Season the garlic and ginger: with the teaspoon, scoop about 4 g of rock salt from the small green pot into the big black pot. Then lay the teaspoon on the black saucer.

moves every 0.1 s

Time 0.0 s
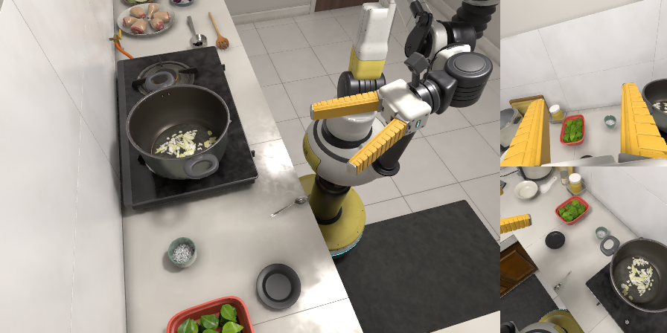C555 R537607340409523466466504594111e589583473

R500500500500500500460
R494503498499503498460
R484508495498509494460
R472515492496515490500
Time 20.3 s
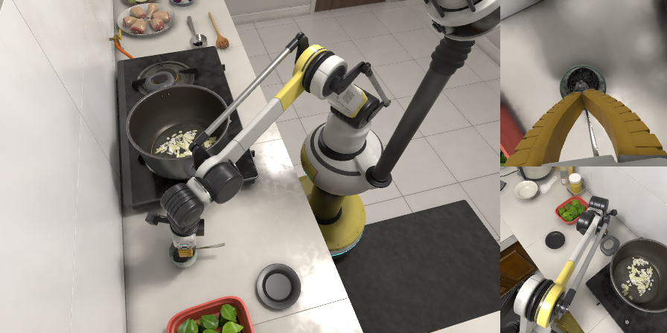C555 R459719332489599499493500600000e544623404

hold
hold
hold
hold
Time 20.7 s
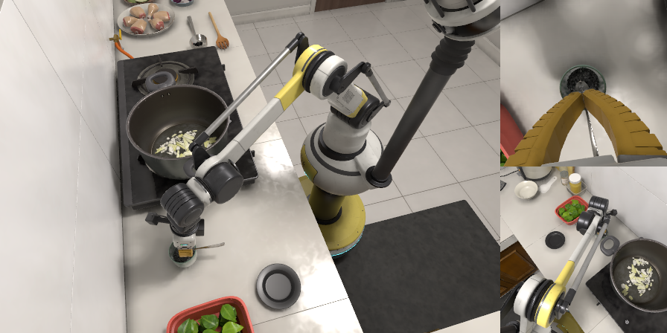C555 R459719332489599499493500600000e544623404

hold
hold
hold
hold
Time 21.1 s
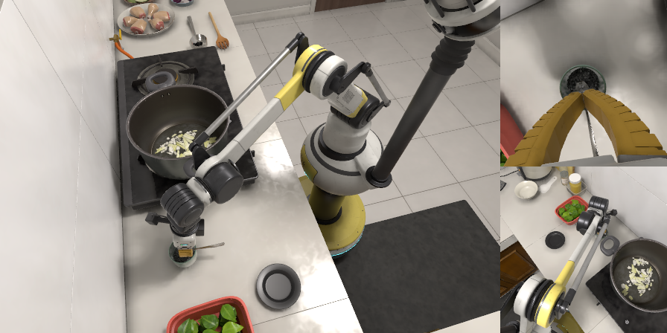C555 R459719332489599499493500600000e544623404

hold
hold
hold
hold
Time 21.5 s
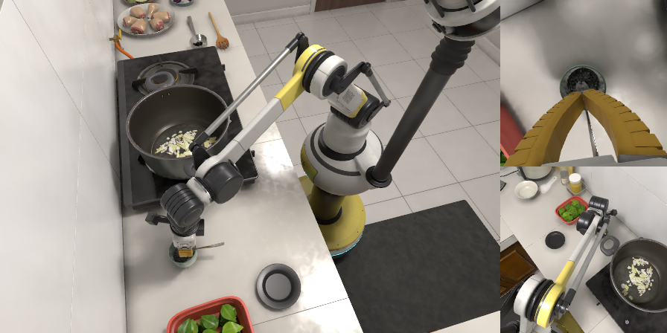C555 R459719332489599499493500600000e544623404

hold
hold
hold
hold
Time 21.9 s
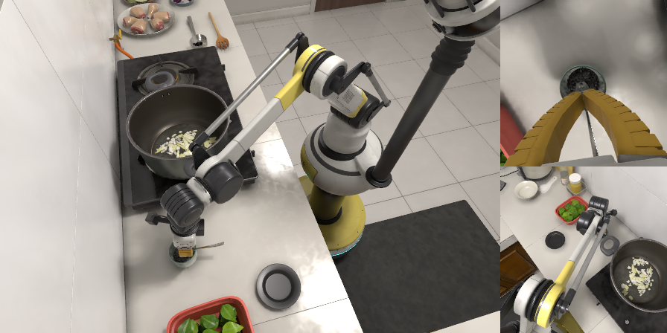C555 R459719332489599499493500600000e544623404

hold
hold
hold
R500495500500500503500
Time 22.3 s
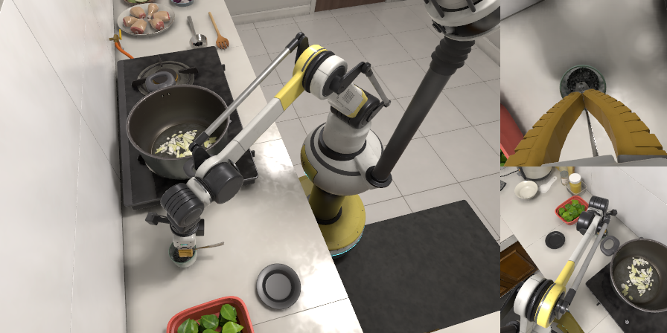C555 R459719332489599499493500600000e544623404

R501490500499500506522
R507488501499499511500
R511490501499499515500
R514493501499500518500
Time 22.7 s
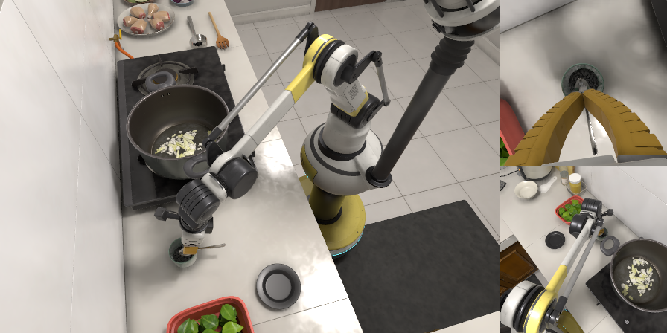C555 R461715333475597498492500600000e551616408

R514497501499500518500
R513500501499500518500
R511501501499499516500
hold
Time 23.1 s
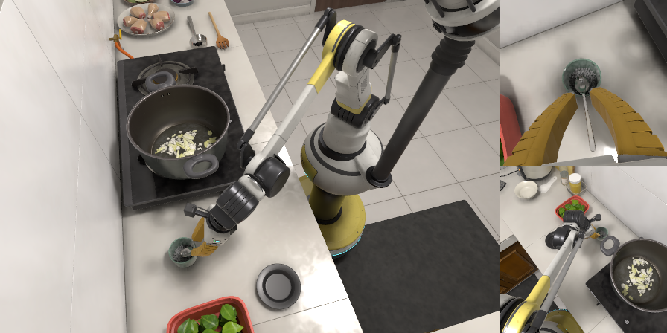C555 R467714333451587495491500600023e560611411

R502500501500500503500
hold
hold
hold
